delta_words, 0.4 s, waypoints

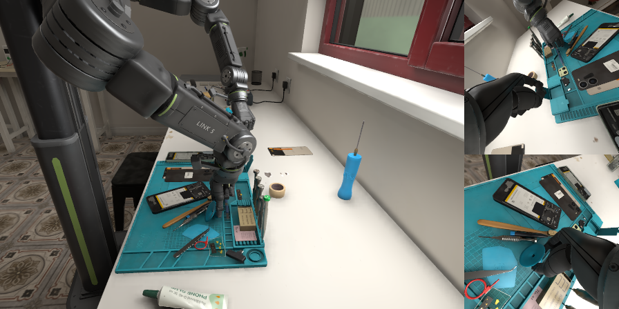R -26 407 501, 0 93 -37, -25 36 90, 7, tips 12 25 105, 13 52 105, 6 37 56, -8 35 51, -18 34 46. L 26 338 781, -6 100 -1, -38 -1 92, 0, tips 28 -65 79, 24 -89 104, 5 -33 54, -8 -32 49, -18 -31 46. Base. Camera 1180, 1 45 89, 100 -2 0

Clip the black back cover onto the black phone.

R left 1 up 4 away 1 tipaway 1 ccw 7 close 7t500506499i501494499m500500500r500500500l501499501 L right 0 tipaway 0t500500500i500497498m500500500r500500500l500500500 B500500500
